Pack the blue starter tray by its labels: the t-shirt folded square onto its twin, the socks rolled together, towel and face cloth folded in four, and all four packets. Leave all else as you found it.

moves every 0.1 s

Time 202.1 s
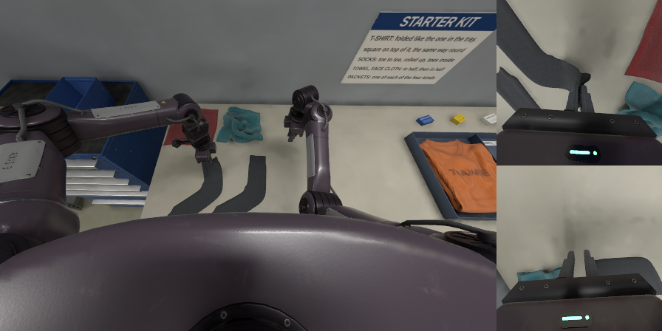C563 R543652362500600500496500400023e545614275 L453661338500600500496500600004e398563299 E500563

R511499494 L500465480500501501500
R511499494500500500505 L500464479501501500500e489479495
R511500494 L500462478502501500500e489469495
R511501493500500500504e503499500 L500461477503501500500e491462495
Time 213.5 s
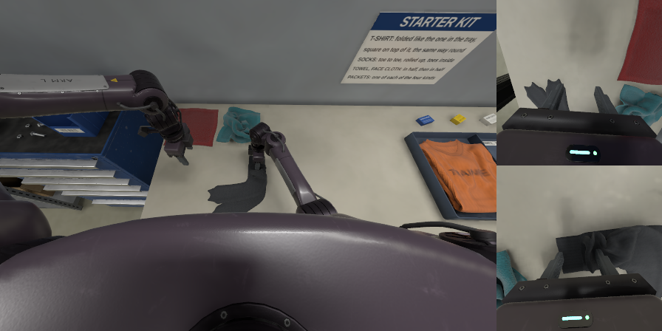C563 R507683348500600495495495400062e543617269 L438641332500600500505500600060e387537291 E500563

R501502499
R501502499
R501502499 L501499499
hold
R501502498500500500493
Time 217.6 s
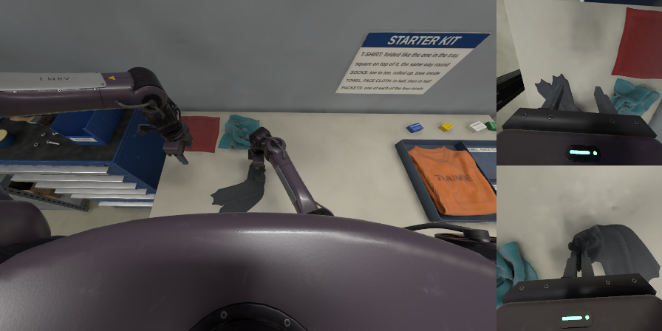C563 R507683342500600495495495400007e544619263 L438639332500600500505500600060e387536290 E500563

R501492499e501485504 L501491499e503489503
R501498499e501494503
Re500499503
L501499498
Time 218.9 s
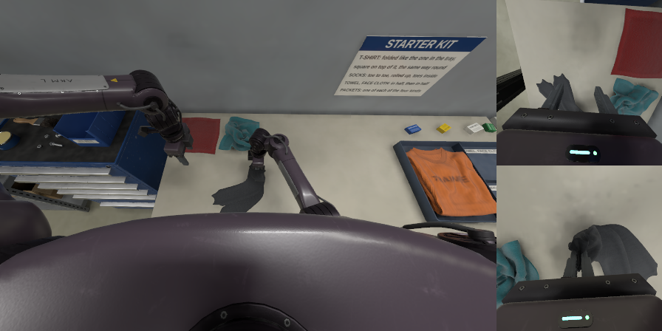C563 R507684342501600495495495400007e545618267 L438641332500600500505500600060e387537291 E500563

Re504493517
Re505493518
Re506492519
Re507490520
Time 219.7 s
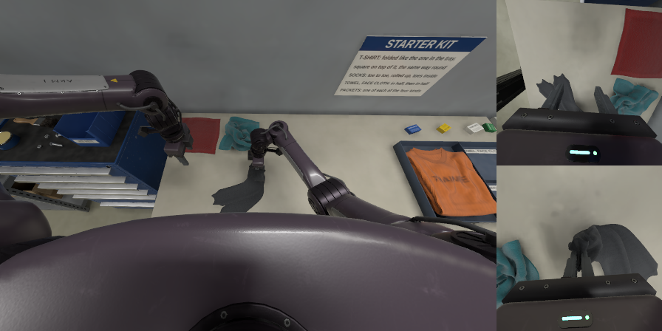C563 R507684342501600495495495400007e552611281 L438641332500600500505500600060e387537291 E500563

R501499499e511486520
Re510485519
Re510484519
Re509483518
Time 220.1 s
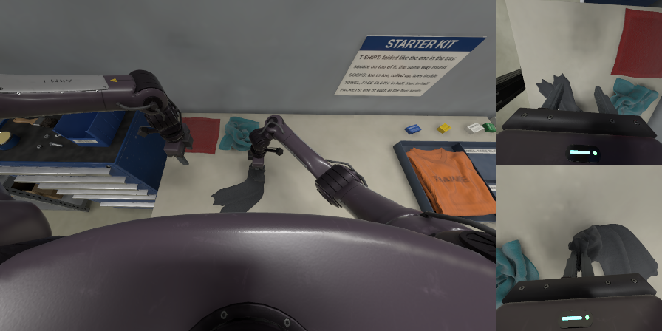C563 R507684342501600495495495400007e557605289 L438640332500600500505500600060e387537290 E500563

Re507483517
Re506482517
Re505482517
Re504482515
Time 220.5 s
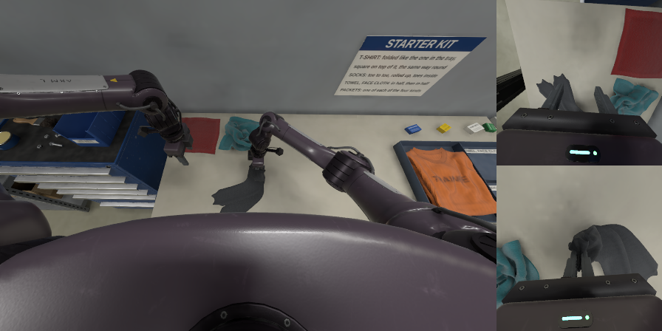C563 R507684342501600495495495400007e560598296 L438640332500600500505500600060e387537290 E500563

Re502481515
Re501480515
Re500480514
R501498498e499480513
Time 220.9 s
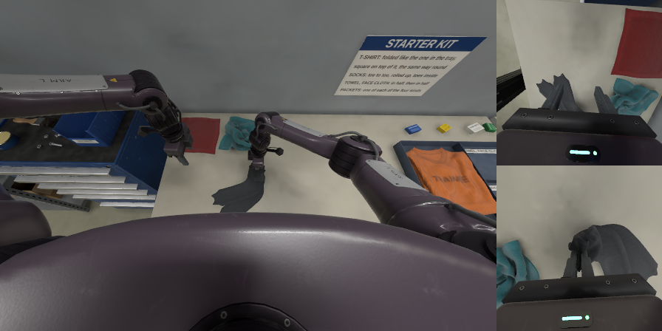C563 R507684342500600495495495400007e562590302 L438640332500600500505500600060e387537290 E500563

R501493495502499500500e505485508
R501486491504499500500e513492502
R501478487507499500500
R500471484510498500500
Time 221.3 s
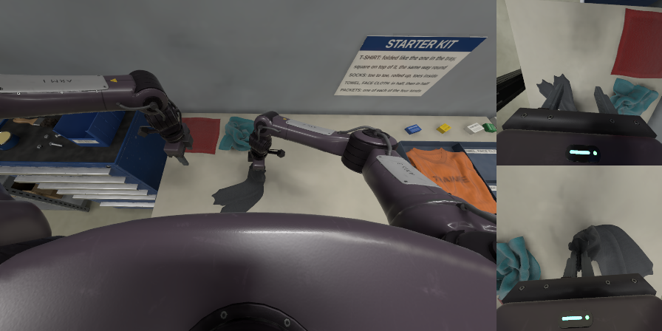C563 R507677338501600504497504400007e568586303 L438641332500600500505500600060e387537290 E500563

R500466483512498500500
R500465484511498500500e519487501
R500465487511498500500e514485503
R500465490511498500500
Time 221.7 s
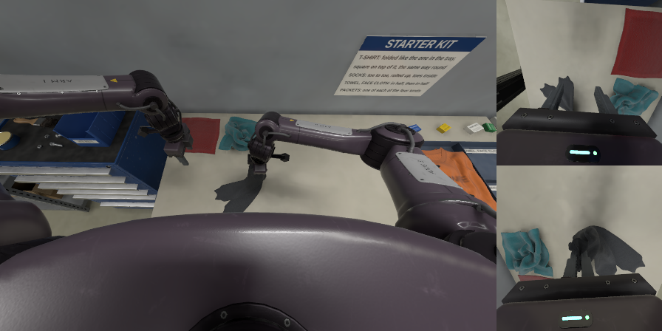C563 R507662332500598521500521402007e577581303 L438640332500600500505500600060e387537291 E500563

R501465493511498500500
R501464496512498500500
R501463498512499500500e501478509
R500462499512500500500e495462516
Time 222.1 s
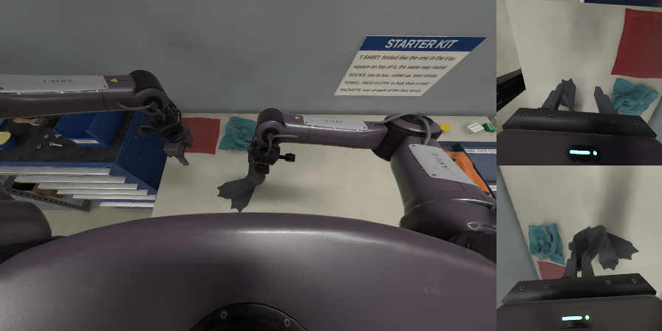C563 R507646331499592538501538408007e580574305 L438640332500600500505500600060e387537290 E500563

R500461499513500500500e491450518
R501460499513500500500e487445515
R502460499512500500500e485441511
R502460498512500499500e478441508
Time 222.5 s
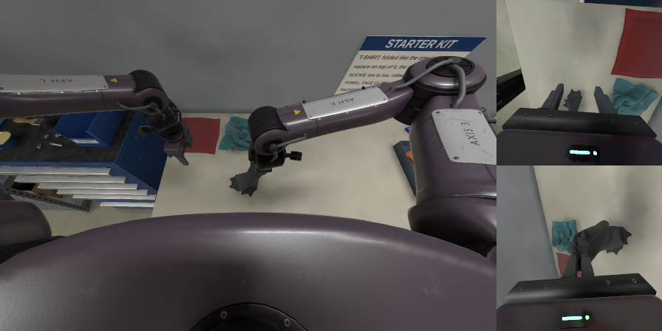C563 R507629331498583555502555417007e575550312 L438640332500600500505500600060e387537290 E500563

R503460498512500499500e476439502
R503461499513500500500e474440496
R503461500512501500500e477445491
R503462501511501500500e480451487
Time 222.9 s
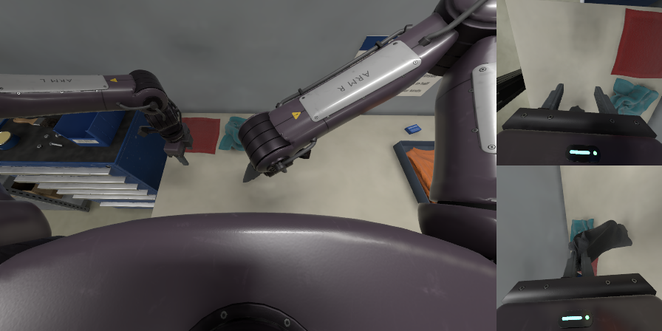C563 R508612331499572569502569428007e564524311 L438640332500600500505500600060e387537291 E500563

R504462503511500500500e485453482
R505462505511500500500e489455479
R507462508510500500500e494458474
R507462511510500501500e497460471
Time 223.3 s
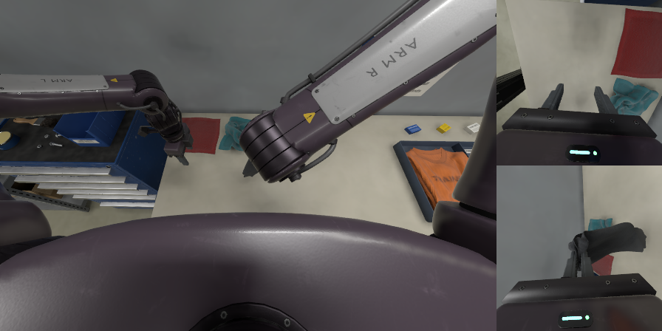C563 R510595335499561580502580439007e559504301 L438640332500600500505500600060e387537291 E500563

R508463513510500501500e499464468
R508463514510500500500e501468468
R508463516510500500500e507477473
R509463517510500500500e515487482
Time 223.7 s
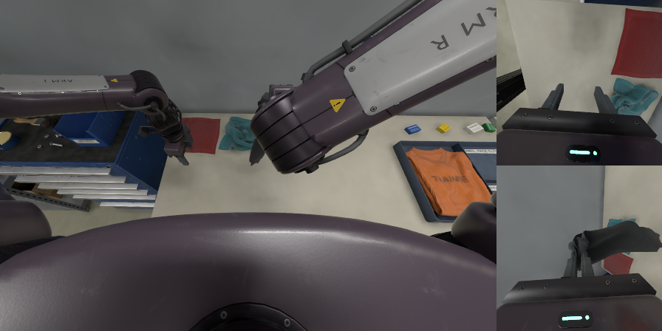C563 R513580342499548588501588452007e560490287 L438641332500600500505500600060e387537291 E500563

R509469514509500500500e516494489
R507478511507500500500e512498493
R504487506504500500500e506500497
hold
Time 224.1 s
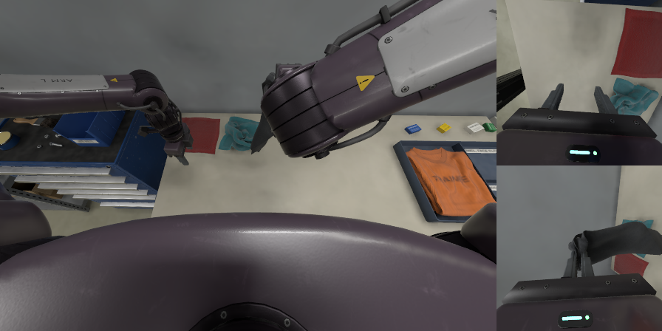C563 R515571346499541591501591459007e565488283 L438640332500600500505500600060e387537291 E500563

R501498498501500500500
hold
R501500498
hold
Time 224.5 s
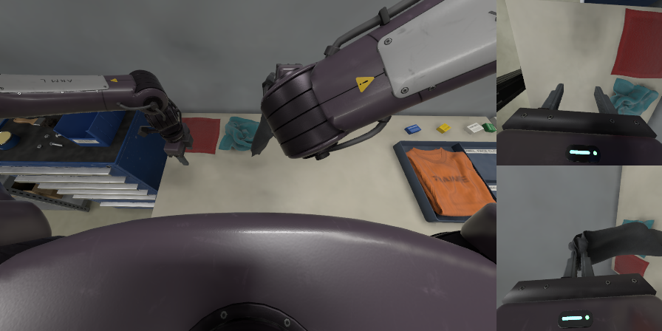C563 R515571346499541591501591459007e565488283 L438641332500600500505500600060e387537291 E500563

hold
hold
hold
hold
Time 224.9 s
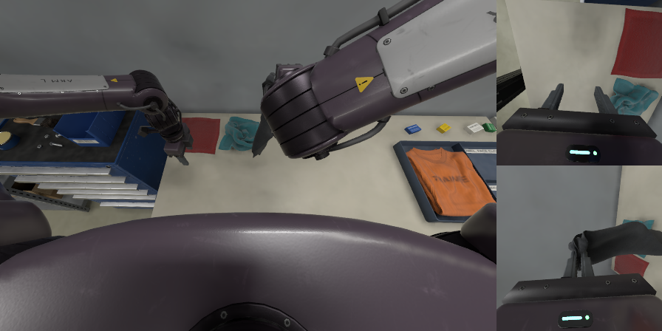C563 R515571346499541591501591459007e565488283 L438641332500600500505500600060e387537291 E500563

hold
hold
hold
hold
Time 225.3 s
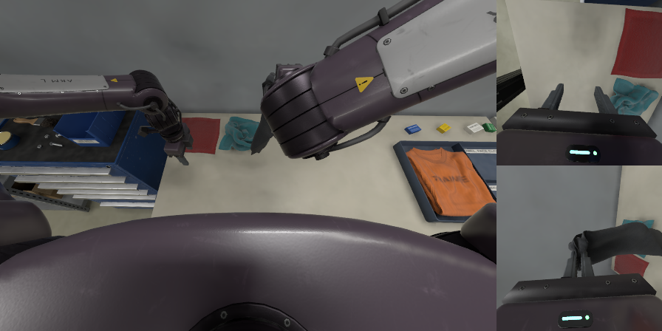C563 R515571346499541591501591459007e565488283 L438641332500600500505500600060e387537291 E500563

hold
hold
hold
hold
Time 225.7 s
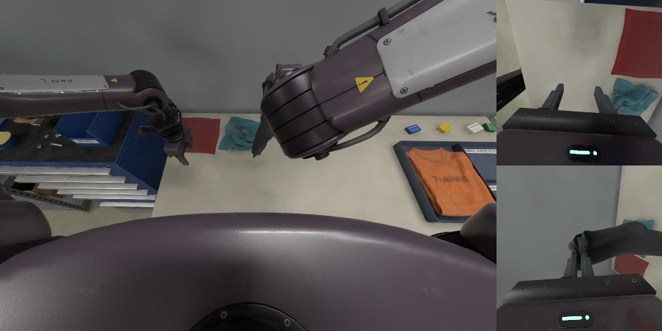C563 R515571346499541591501591459007e565488283 L438640332500600500505500600060e387537291 E500563

hold
hold
hold
hold
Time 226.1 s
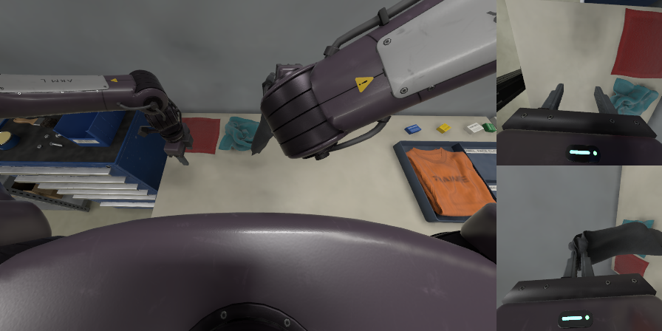C563 R515571346499541591501591459007e565488283 L438640332500600500505500600060e387537291 E500563

hold
hold
hold
hold
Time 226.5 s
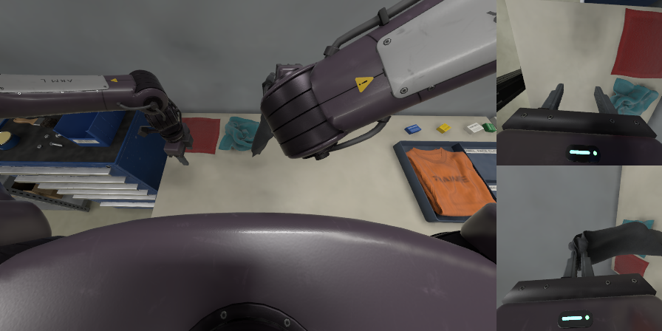C563 R515571346499541591501591459007e565488283 L438640332500600500505500600060e387537291 E500563

hold
hold
hold
hold
hold
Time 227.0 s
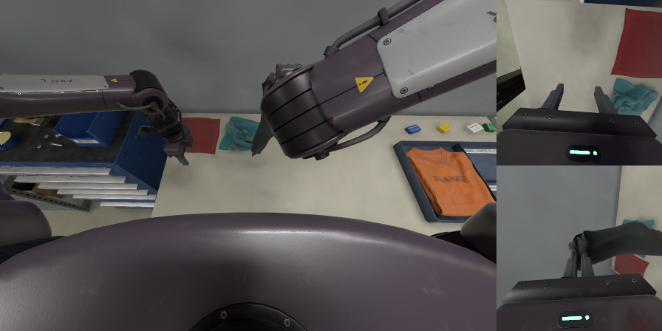C563 R515571346499541591501591459007e565488283 L438640332500600500505500600060e387537291 E500563

hold
hold
hold
hold
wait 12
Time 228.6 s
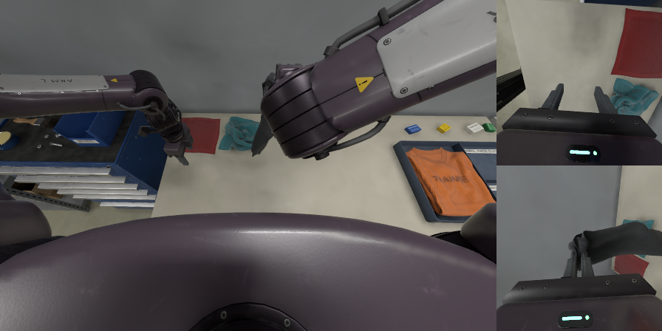C563 R515571346499541591501591459007e565488283 L438640332500600500505500600060e387537291 E500563

L502499499501504499500
L503499499502508498500
L503499499502512496500
L504499499503515495500
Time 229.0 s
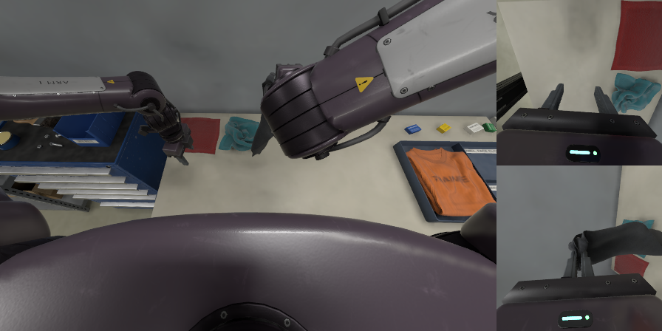C563 R515571346499541591501591459007e565488283 L438640332504600501516498599060e385537289 E500563

L505500499504516494500
L505500500503516494500
L505500500503517494500
L506499500504517494500
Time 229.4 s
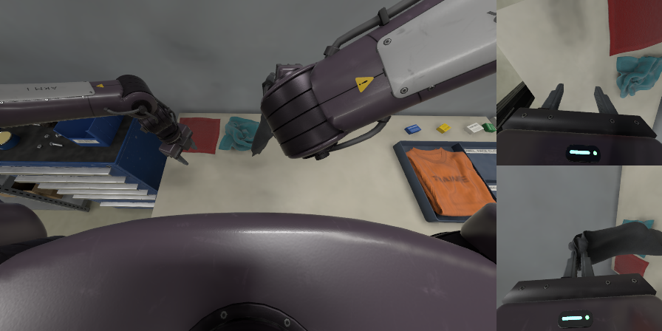C563 R515571346499541591501591459007e565488283 L440641333513599504539491592060e382538285 E500563

L506499500504516494500e494508493
L506500500503516494500e494508494
L505500499503517494500
L506499500504516495500
